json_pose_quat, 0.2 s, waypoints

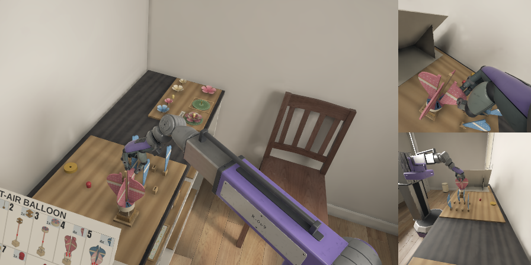R 682 -236 220, 0 17 -99, 100 6 1, 13, tips 15 34 121, 24 62 123, 7 61 122, -9 31 77, -18 32 69. Base. Camera 320 446 1026, 17 -76 -63, -94 -32 13
{"arm": {"position": [0.682, -0.236, 0.220], "rotation": [0.060, -0.682, -0.726, -0.062], "gripper": 0.013, "thumb": [0.015, 0.034, 0.121], "index": [0.024, 0.062, 0.123], "middle": [0.007, 0.061, 0.122], "ring": [-0.009, 0.031, 0.077], "little": [-0.018, 0.032, 0.069]}, "base": [0.000, 0.000, 0.000]}

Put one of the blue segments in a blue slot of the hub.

{"arm": {"position": [0.681, -0.252, 0.238], "rotation": [0.062, -0.684, -0.725, -0.061], "gripper": 0.017, "thumb": [0.015, 0.031, 0.121], "index": [0.024, 0.064, 0.123], "middle": [0.006, 0.064, 0.122], "ring": [-0.009, 0.031, 0.078], "little": [-0.018, 0.032, 0.070]}}
